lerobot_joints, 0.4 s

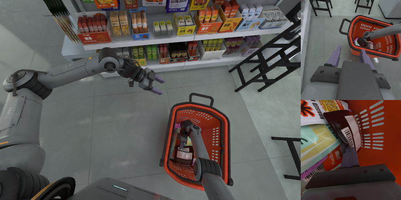R joints 18 2 -5 31 -38 -94 -50, 264 -227 162, -69 -13 -71, -72 2 70, 2. L joints 68 47 -77 104 -45 11 61, 503 40 602, 9 -78 -62, -99 -12 0, 60. Torso joints 33. Base. Head 16 69. Camera 214 15 1141, 35 10 -93, 28 -96 0
{"right_j1.pos": 18.0, "right_j2.pos": 1.5, "right_j3.pos": -5.0, "right_j4.pos": 30.7, "right_j5.pos": -38.2, "right_j6.pos": -94.0, "right_j7.pos": -50.0, "right_grip.pos": 2, "left_j1.pos": 68.1, "left_j2.pos": 46.8, "left_j3.pos": -76.6, "left_j4.pos": 104.1, "left_j5.pos": -45.5, "left_j6.pos": 11.1, "left_j7.pos": 60.6, "left_grip.pos": 64, "t1.pos": 33.4, "forward.pos": 0.0, "left.pos": 0.0, "turn_left.pos": 0.0, "pan.pos": 16.0, "tilt.pos": 68.8}

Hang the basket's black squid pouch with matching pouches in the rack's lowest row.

{"right_j1.pos": 10.0, "right_j2.pos": 0.3, "right_j3.pos": 1.4, "right_j4.pos": 48.3, "right_j5.pos": -47.5, "right_j6.pos": -101.6, "right_j7.pos": -44.1, "right_grip.pos": 5, "left_j1.pos": 68.1, "left_j2.pos": 46.8, "left_j3.pos": -76.6, "left_j4.pos": 104.1, "left_j5.pos": -45.5, "left_j6.pos": 11.2, "left_j7.pos": 60.6, "left_grip.pos": 64, "t1.pos": 33.5, "forward.pos": -0.1, "left.pos": -0.2, "turn_left.pos": 0.0, "pan.pos": 16.0, "tilt.pos": 68.8}
